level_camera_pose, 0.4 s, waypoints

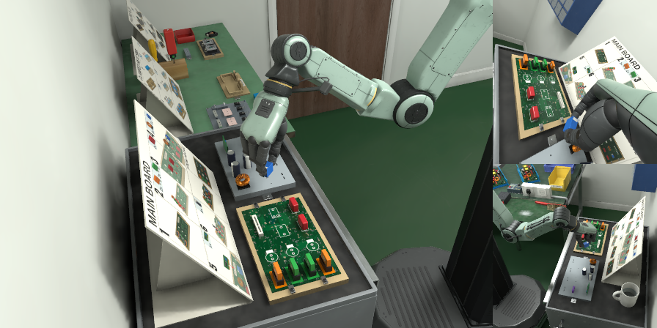R -1 613 782, -7 100 3, -55 -1 -84, 12, tips 19 34 149, 21 76 150, 9 54 75, -14 52 68. Camera 710, -5 61 79, 100 8 0
R500653445493600503445499416012t500500500i500500500m500500500r500500500

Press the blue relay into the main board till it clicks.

R501657437493600500487499401000t502522493i503479493m500500501r500499500
